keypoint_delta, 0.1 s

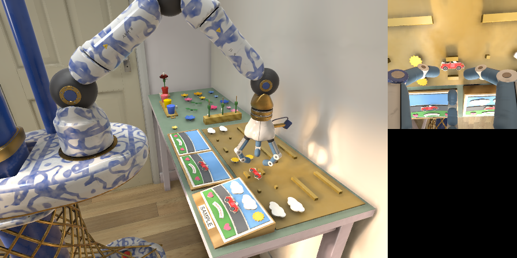R 185 421 619, 0 100 0, -29 0 -96, 46, tips 0 -34 137, 26 15 132, -25 15 132. Base. Camera 470, -1 44 90, 100 3 0

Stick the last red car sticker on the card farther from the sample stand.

R499502500513500501491501499t500501497i501501500m498501501 B500500500
